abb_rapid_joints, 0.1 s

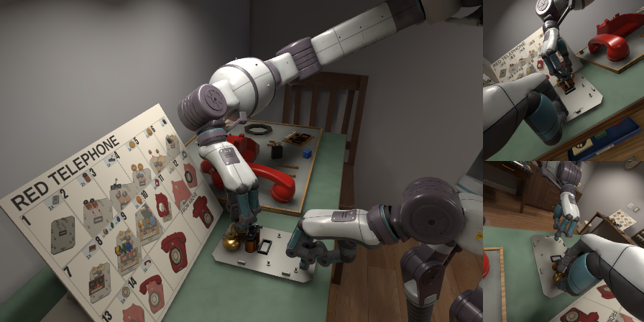R joints 71 32 -64 77 97 -71 -68, 711 -70 52, -2 5 -100, -16 99 5, 14, tips 21 40 153, 33 74 154, 9 75 154. L joints 34 40 -41 113 35 -44 10, 624 79 24, 20 -18 -96, -75 60 -27, 0, tips 30 -54 100, 25 -62 154, 8 -54 93. Torso joints 523. Base. Camera 924 523 503, -31 -84 -44, -94 34 1
T_ROB_R: MoveAbsJ [70.8,32.2,-64.0,76.8,97.0,-70.7,-68.1], vmax, fine, tool0;
T_ROB_R: g_MoveTo 13.7;
T_ROB_R: Set_thumb [21.1,40.2,153.3];
T_ROB_R: Set_index [33.4,73.9,154.2];
T_ROB_R: Set_middle [9.3,74.7,154.2];
T_ROB_L: MoveAbsJ [34.3,40.4,-41.2,112.5,34.9,-44.5,9.8], vmax, fine, tool0;
T_ROB_L: g_MoveTo 0.0;
T_ROB_L: Set_thumb [29.6,-54.2,99.9];
T_ROB_L: Set_index [25.4,-62.3,154.3];
T_ROB_L: Set_middle [8.4,-54.0,93.3];
Set_torso [523.3];
Set_base [0.0,0.0,0.0];

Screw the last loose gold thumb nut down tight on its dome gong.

T_ROB_R: MoveAbsJ [70.8,32.2,-64.0,77.0,96.7,-70.2,-67.5], vmax, fine, tool0;
T_ROB_R: g_MoveTo 9.1;
T_ROB_R: Set_thumb [21.1,40.6,153.3];
T_ROB_R: Set_index [33.3,70.3,154.2];
T_ROB_R: Set_middle [9.3,69.9,154.2];
T_ROB_L: MoveAbsJ [34.4,40.2,-41.4,111.9,34.6,-44.6,9.7], vmax, fine, tool0;
T_ROB_L: Set_thumb [29.6,-55.1,100.1];
T_ROB_L: Set_index [23.9,-69.6,155.3];
T_ROB_L: Set_middle [8.3,-54.0,93.2];
Set_base [0.0,0.3,0.0];
